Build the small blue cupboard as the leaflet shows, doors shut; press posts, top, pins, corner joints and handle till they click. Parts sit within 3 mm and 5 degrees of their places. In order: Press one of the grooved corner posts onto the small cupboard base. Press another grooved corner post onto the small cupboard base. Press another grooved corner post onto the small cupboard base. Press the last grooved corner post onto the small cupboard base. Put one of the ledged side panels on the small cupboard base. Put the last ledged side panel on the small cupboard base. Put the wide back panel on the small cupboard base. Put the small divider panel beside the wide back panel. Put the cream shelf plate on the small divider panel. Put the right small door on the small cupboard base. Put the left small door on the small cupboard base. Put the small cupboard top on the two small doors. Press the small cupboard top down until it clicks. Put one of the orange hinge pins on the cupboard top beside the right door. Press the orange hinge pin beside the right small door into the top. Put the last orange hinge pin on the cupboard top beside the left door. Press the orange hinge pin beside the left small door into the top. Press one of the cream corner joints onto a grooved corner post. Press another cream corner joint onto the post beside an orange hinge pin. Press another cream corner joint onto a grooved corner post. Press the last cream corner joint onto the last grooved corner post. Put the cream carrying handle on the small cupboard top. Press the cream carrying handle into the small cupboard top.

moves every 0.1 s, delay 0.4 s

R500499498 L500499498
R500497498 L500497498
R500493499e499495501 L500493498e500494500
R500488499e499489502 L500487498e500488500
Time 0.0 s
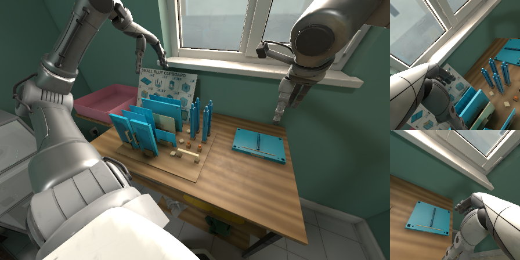C539 R565550336500600500566500575104t509490633i525612635m507613635r489613631e613508259 L458533389500600500434500425104t509510633i525388635m507387635r489387631e389544336 E542539

R500482498e500484502 L500481498e500482500
R500477498e500480501 L500477498e500478500
R500473498e498476501 L500473498e501474500
R500471498e498475501 L500471498e501472500
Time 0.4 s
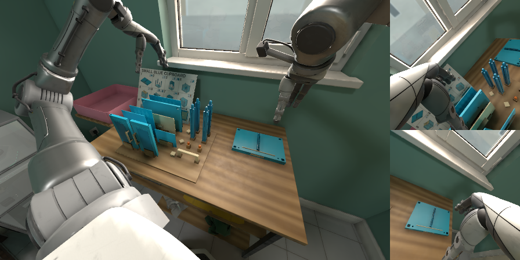C539 R565549336500600500566500575104t509490633i525612635m507613635r489613631e613509258 L458532389500600500434500425104t509510633i525388635m507387635r489387631e389544335 E542539

R500473498e499477501 L500472498e501473500
R500475499e499478501 L500475499e501476500
R500479499e499480501 L500478499e500479500
R500480499e500481502 L500480499e500480500
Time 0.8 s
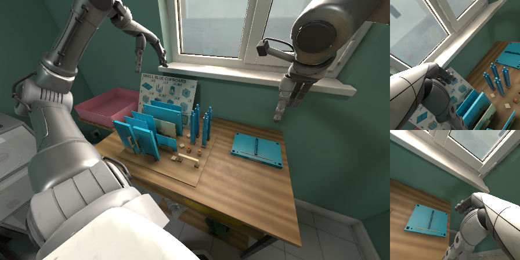C539 R565548336500600500566500575104t509490633i525612635m507613635r489613631e613509258 L458532389500600500434500425104t509510633i525388635m507387635r489387631e389544336 E542539

R500479498e500480502 L500478498e500479500
R500477498e500478501 L500476498e500477500
R501476498e499478501 L500476497e500477500
R500476498e499479501 L500476498e500477500
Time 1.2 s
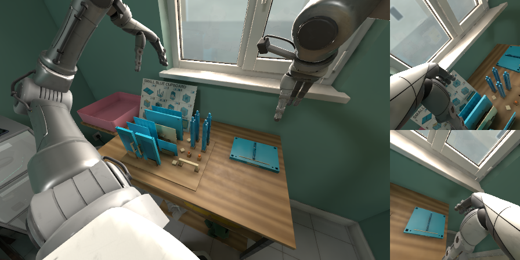C539 R565548336500600500566500575104t509490633i525612635m507613635r489613631e612508258 L458531389500600500434500425104t509510633i525388635m507387635r489387631e389543336 E542539

R500478498e499481502 L500478498e500479500
R500479498e499481502 L500478498e500479500
R500480498e499481502 L500479498e500479500
R500478498e499480501 L501478498e500478500
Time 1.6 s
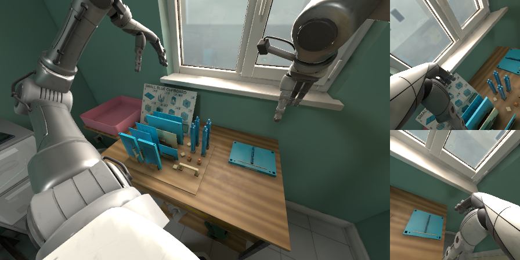C539 R565548336500600500566500575104t509490633i525612635m507613635r489613631e612508258 L458531389500600500434500425104t509510633i525388635m507387635r489387631e389543336 E542539

R500480498e499481502 L501479498e500480500
R500479498e499480502 L500478498e500479500
R500478499e499479502 L500478498e500478500
R500480499e500481502 L500481498e499480500
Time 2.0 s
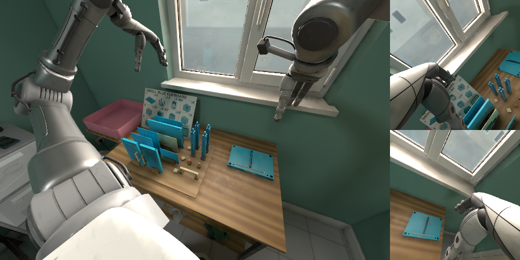C539 R565548336500600500566500575104t509490633i525612635m507613635r489613631e612508258 L458531389500600500434500425104t509510633i525388635m507387635r489387631e389543335 E542539

R500486498e500485502 L500486498e499485500
R500492498e500491502 L500491498
hold
hold
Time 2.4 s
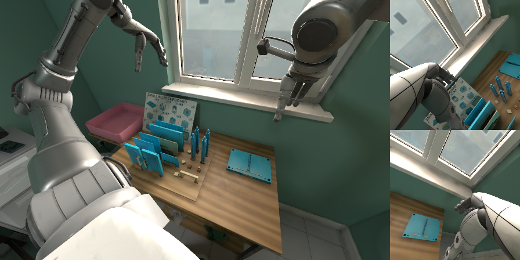C539 R565548336500600500566500575104t509490633i525612635m507613635r489613631e612509258 L458531389500600500434500425104t509510633i525388635m507387635r489387631e389544335 E542539

hold
hold
R497500497500500503500
R492504495500500508500
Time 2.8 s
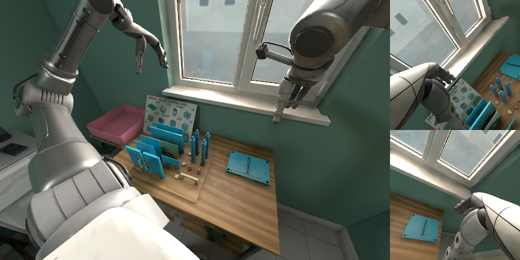C539 R565550336500600500566500575104t509490633i525612635m507613635r489613631e613508259 L458533389500600500434500425104t509510633i525388635m507387635r489387631e389544335 E542539

R487508494500500513500e507510499
R482510492499500519500e510512496
R475510489498500525500e513516495
R469507485497501531500e516523494
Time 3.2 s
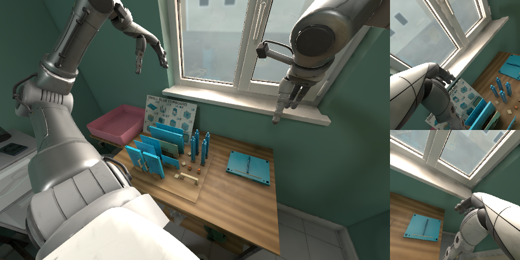C539 R564550336497600500566502575104t509490633i525612635m507613635r489613631e613509258 L458533389500600500434500425104t509510633i525388635m507387635r489387631e389544335 E542539

R465502483496504537500e518527493
R463494482494506542500e520531490
R463484481492509548500e521535488
R469472481489512552500e522539485
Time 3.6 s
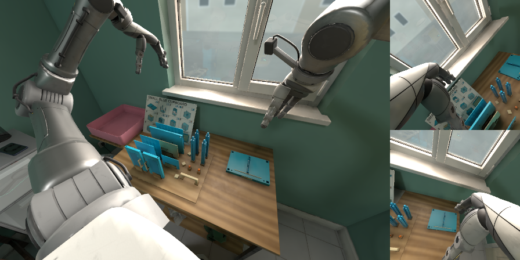C539 R554555333469595498563522575104t509490633i525612635m507613635r489613631e617513257 L458533389500600500434500425104t509510633i525388635m507387635r489387631e389544335 E542539

R477459484485515557500e523541481
R491448489481518560500e522543478
R508441495477520563500e521547475
R530439503472521565500e520549472
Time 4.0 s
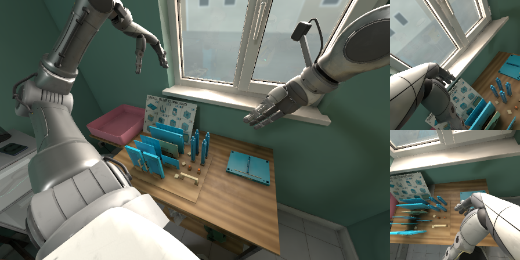C539 R537550326421561496544562565104t509490633i525612635m506613635r489613631e625524253 L458533389500600500434500425104t509510633i525388635m507387635r489387631e389544335 E542539

R552444512468522566500e517549470
R573456519464523567500e515548466
R590476523461522568500e512549464
R603498525458522568500e509548462
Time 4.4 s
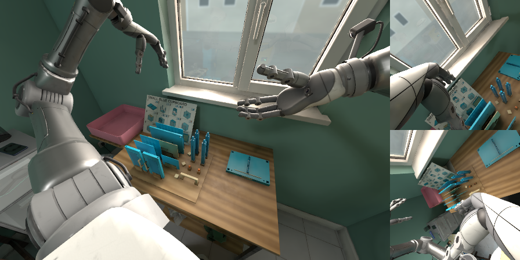C539 R534525324402484515490593536104t509490633i525612635m506613635r489613631e634540244 L458533389500600500434500425104t509510633i525388635m507387635r489387631e389544335 E542539

R609524523457520567500e506546460
R608549518456519566500
R600573510455518564500
R586590499456517562500
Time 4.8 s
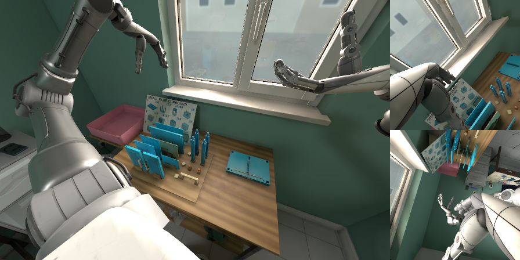C539 R567508335458436564420560507104t509490633i525612635m506613635r489613631e641557230 L457533389500600500434500425104t509510633i525388635m507387635r489387631e389544335 E542539

R570602487457517559500e497531459
R551607476458515555500e495528460
R535601468461513549500e494524465
R524584466467512540500e494519472
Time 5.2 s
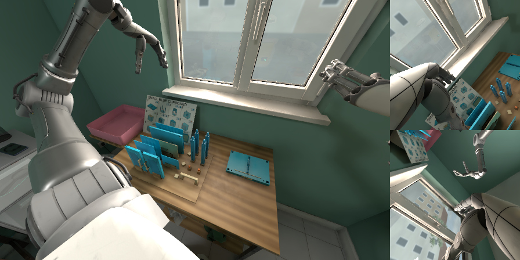C539 R612532343521483596404481518104t509490633i525612635m506613635r489613631e643572213 L457533389500600500434500425104t509510633i525388635m507387635r489387631e388544336 E542539

R515566467472509532500e495513479
R506553469475506526500e495510484
R499543470478504522500e496508487
R495536472482502519500e496507488
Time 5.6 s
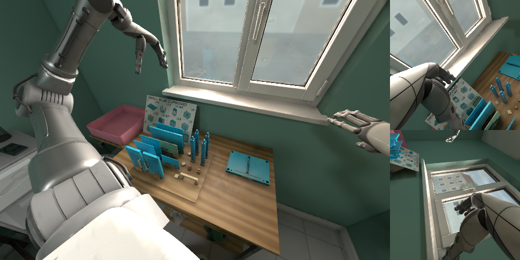C539 R631576334524555580442442557104t509490633i525612635m506613635r489613631e641583196 L457533389500600500434500425104t509510633i525388635m507387635r489387631e388544336 E542539

R494528474485501516500e497505490
R493521478488500513500e498503493
R494514484491500509500e499502496
R496508490494500505500e499502499
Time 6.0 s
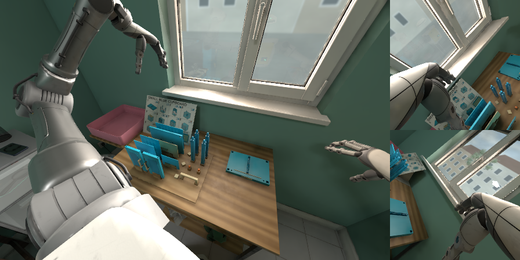C539 R633599321505583556468449579104t509490633i525612635m506613635r489613631e639588188 L457533389500600500434500425104t509510633i525388635m507387635r489387631e388544336 E542539

R497503494497500503500
hold
hold
hold
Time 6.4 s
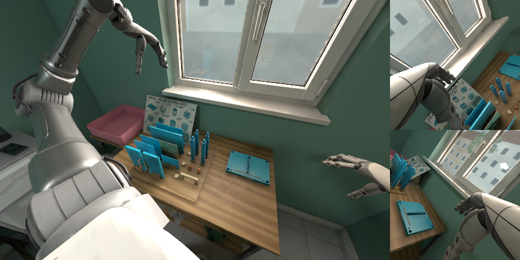C539 R630607313490590542476457587104t509490633i525612635m506613635r489613631e638590184 L457533389500600500434500425104t509510633i525388635m507387635r489387631e388544336 E542539

hold
hold
R500499498
hold
R500499498
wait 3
Li498500500m499509500r500503500
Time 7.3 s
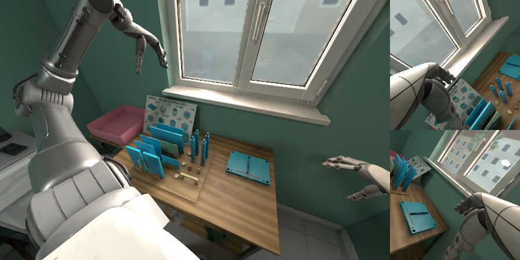C539 R629608311489591541477458588104t509490633i525612635m506613635r489613631e638590183 L457533389500600500434500425104t509510633i525388635m507387635r489387631e389544336 E542539

Li496500500m498532493r499526500
Li493500500m499556471r499558481
Li494500500m501549453r500561454
Lm504527457r501535447
Lr501510464
Lm500502492r501501486
Lm500501497r501500495
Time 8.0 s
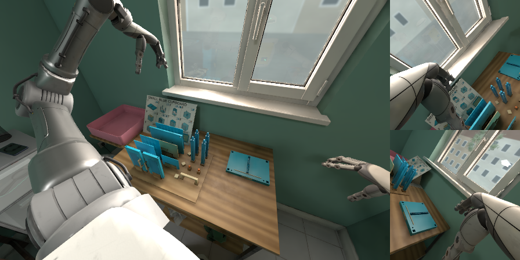C539 R629608311489591541477458588104t509490633i525612635m506613635r489613631e638590183 L457533389500600500434500425087t509510633i520388635m503426625r487421628e389544336 E542539

hold
Lt500496500i499506501
L500499498500503500500t501493501i499510501r500500499
L502500498500506500500t502491501i500511501
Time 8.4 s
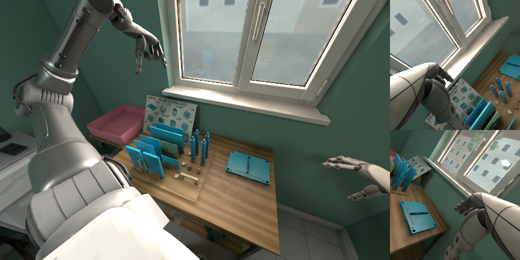C539 R629608311489591541477458588104t509490633i525612635m506613635r489613631e638590183 L457533389500600500434500425074t509510633i517388634m507453582r489457574e389544336 E542539

L507506496500512499500t501490500i500510500
L512514495501516499500t502490500i500510500
L520527493501519499500t502490500i500510500
L526537492500519500500t502490500i500510500
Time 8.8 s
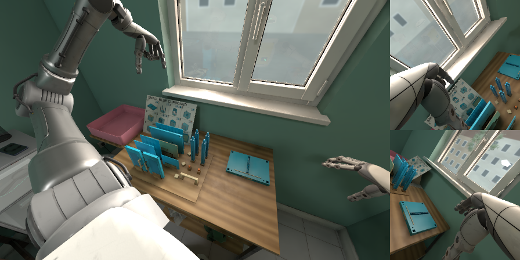C539 R629608311489591541477458588104t509490633i525612635m506613635r489613631e638590183 L457533389500600500432500427063t510504634i516396635m507453580r489456572e389544336 E542539

L530544490500518500500t502490500i500511500
L531546489500517499500t502490500i500511500
L532547489500516498500t501491500i500510500
L532546489500515498500t501492500i500505500
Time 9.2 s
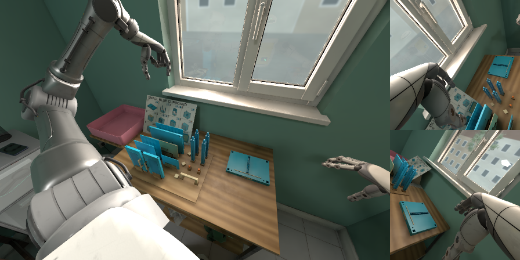C539 R629608311489591541477458588104t509490633i525612635m506613635r489613631e638590183 L464541388500600501417501444044t512491634i516410635m507453580r489456571e389548337 E542539

L533547489500515499500t501493500i500504500e503511503
L533546489500514499500t500494499i501511498m500500499r500500499e507508506
L533546489500514499500t500502500i500501500m500499500r500501500
L533546490500515498500t500500501
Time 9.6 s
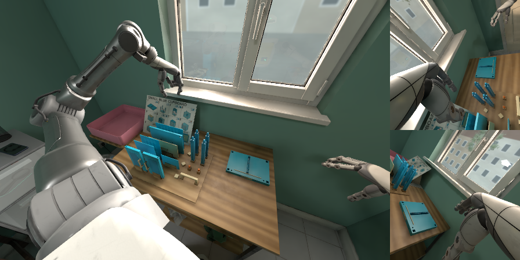C539 R629608311489591541477458588104t509490633i525612635m506613635r489613631e638590183 L477560384501600500406501465025t514479634i516423635m507453580r489456571e389556337 E542539

L534546490501516498500t500499501m500500501r500500501
L533545490501516498500
L533545489501517499500
L532544490500518499500
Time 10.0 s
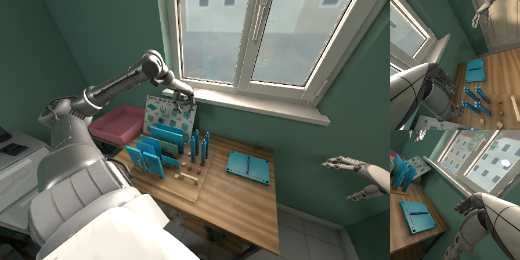C539 R629608311489591541477458588104t509490633i525612635m506613635r489613631e638590183 L490580381501600499401501485019t514475634i517428635m507453580r489457571e392560340 E542539

L527538491500519499500
L521530493500519498500
L513520495501515498500
L506511497501511499500
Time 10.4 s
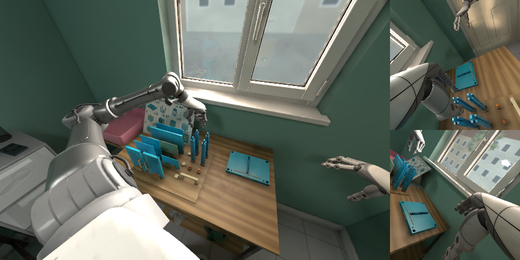C539 R629608311489591541477458588104t509490633i525612635m506613635r489613631e638590183 L504599377502600499400502509018t515473635i517425635m507453581r489457572e400569345 E542539

L502505498500507500500
L501502498500504500500
hold
hold
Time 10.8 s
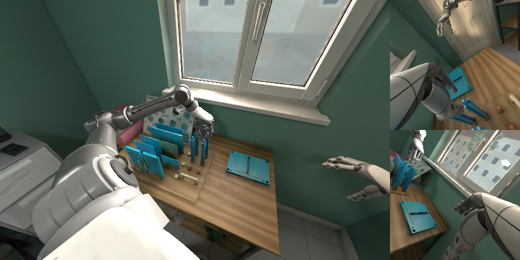C539 R629608311489591541477458588104t509490633i525612635m506613635r489613631e637590183 L511610375503600499405503532018t515473635i517425635m507453581r489457572e409579349 E542539

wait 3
L499498499
L499498498
hold
hold
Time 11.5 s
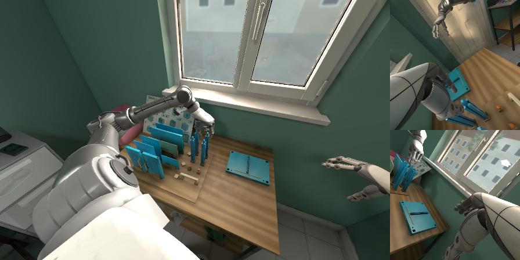C539 R629608311489591541477458588104t509490633i525612635m506613635r489613631e637590183 L512611375503600499407503537018t515473635i517425635m507453581r489457572e411580350 E542539

hold
L499505499
L499512499
L500521499
L500525499
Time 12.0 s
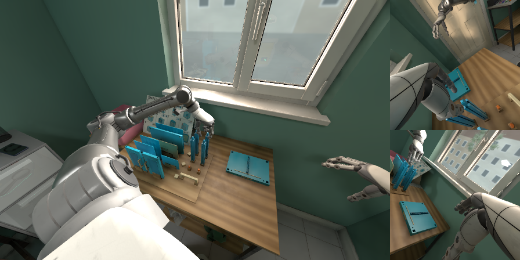C539 R629608311489591541477458588104t509490633i525612635m506613635r489613631e637590183 L512611374503600499407503537018t515473635i517425635m507453581r489457572e411580350 E542539

L500523499
L499517499t501496500i500502500
L500509499t501493500i500505500
L500504498i500508500
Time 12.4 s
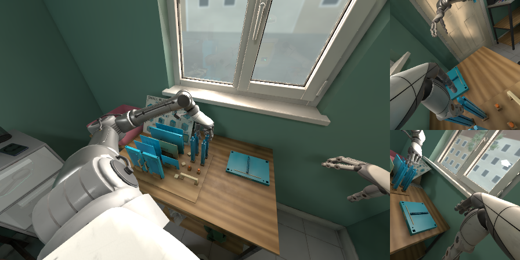C539 R629608311489591541477458588104t509490633i525612635m506613635r489613631e637590183 L512617374503600499407503537018t515473635i517425635m507453581r489457572e411582349 E542539

Lt501494500i500505500
Lt501495500i500506500
L499499499t500496499i500504499r500500499
Lt501491497i502511497m500500497r500500497
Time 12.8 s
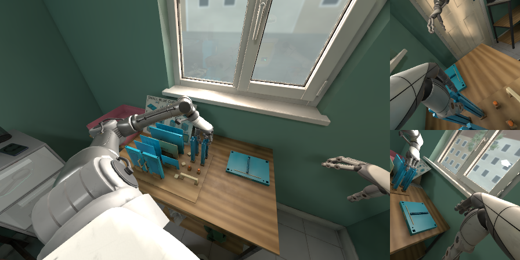C539 R629608311489591541477458588104t509490633i525612635m506613635r489613631e637590183 L512624375503600499407503537011t515468635i517429636m507453580r489457572e411586348 E542539

L499498499t502485494i503516494r500500497
L500495499t502483494i503516494m500500496r500500497
L500492499t501482494i502517494m500500497r500500497
L500490499t501482495m500500497r500500497
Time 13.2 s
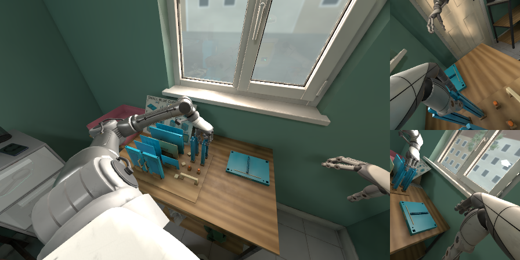C539 R629608311489591541477458588104t509490633i525612635m506613635r489613631e637590183 L512624374503600499407503537006t516465635i516433636m507453580r489457571e411586348 E542539

L499489499t501482495m500500497r500500497
L499489499t502482494m500500497r500499497
L500492499t502482494m500500497r500499497
Lt502483494m500500497r500499497
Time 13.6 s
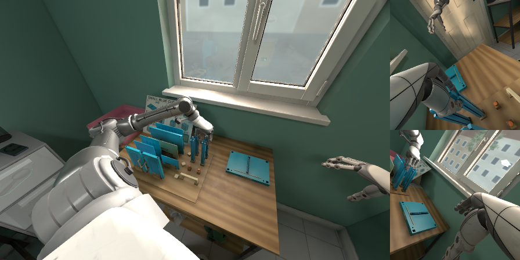C539 R629608311489591541477458588104t509490633i525612635m506613635r489613631e637590183 L512622374503600499407503537005t516465634i517434635m507453576r489457567e411586348 E542539

Lt501483494m500500497
Lt501483494m500500497r500499498
L499498499t501483494m500499498
L501491499t501483494m500499498r500498499
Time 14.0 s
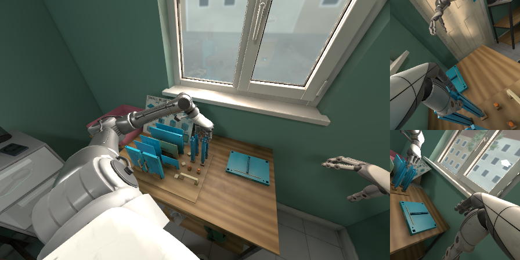C539 R629608311489591541477458588104t509490633i525612635m506613635r489613631e638590183 L512619374503600499407503537005t516464634i517434635m507453572r489456563e411584349 E542539

L505484499t501483494
L518477499t501483494
L533474499t501483494
L546480500t501483494
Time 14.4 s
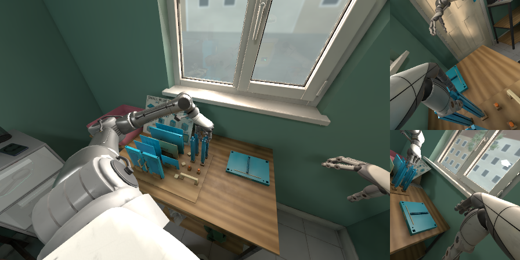C539 R629608311489591541477458588104t509490633i525612635m506613635r489613631e637590183 L512619374503600499407503537005t516464634i517434635m507452569r489454561e411584349 E542539

L553490500t501483494
L556497500t501483495
L556500499t501483495
L556501499t501483494
